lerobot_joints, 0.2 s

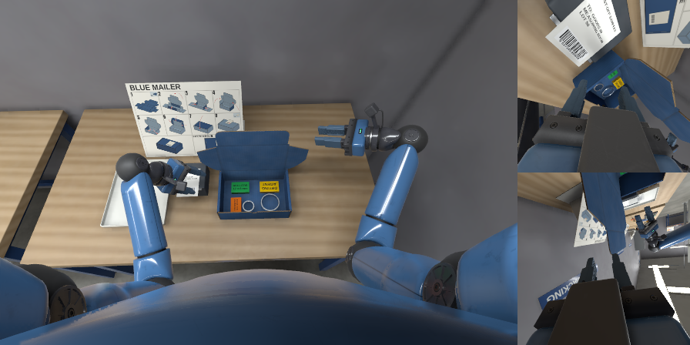R joints 26 11 105 73 -102 113, 524 -200 308, 35 87 -34, -93 37 0, 32. L joints 15 -1 112 33 -103 41, 460 194 162, 23 -49 -84, 66 -55 50, 60. Torso joints 819. Base. Head -2 61. Camera 95 -3 876, 48 -2 -88, -3 -100 0
{"right_j1.pos": 25.9, "right_j2.pos": 10.7, "right_j3.pos": 104.5, "right_j4.pos": 73.2, "right_j5.pos": -101.8, "right_j6.pos": 112.9, "right_grip.pos": 34, "left_j1.pos": 15.1, "left_j2.pos": -0.9, "left_j3.pos": 112.0, "left_j4.pos": 33.2, "left_j5.pos": -102.5, "left_j6.pos": 41.2, "left_grip.pos": 64, "t1.pos": 818.7, "forward.pos": 0.0, "left.pos": 0.0, "turn_left.pos": 0.0, "pan.pos": -1.9, "tilt.pos": 61.2}

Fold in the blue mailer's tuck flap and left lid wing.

{"right_j1.pos": 25.9, "right_j2.pos": 10.7, "right_j3.pos": 104.5, "right_j4.pos": 73.2, "right_j5.pos": -101.8, "right_j6.pos": 112.9, "right_grip.pos": 34, "left_j1.pos": 21.8, "left_j2.pos": 4.1, "left_j3.pos": 104.0, "left_j4.pos": 43.0, "left_j5.pos": -104.5, "left_j6.pos": 52.4, "left_grip.pos": 64, "t1.pos": 818.7, "forward.pos": 0.0, "left.pos": 0.1, "turn_left.pos": 0.0, "pan.pos": -2.0, "tilt.pos": 61.2}
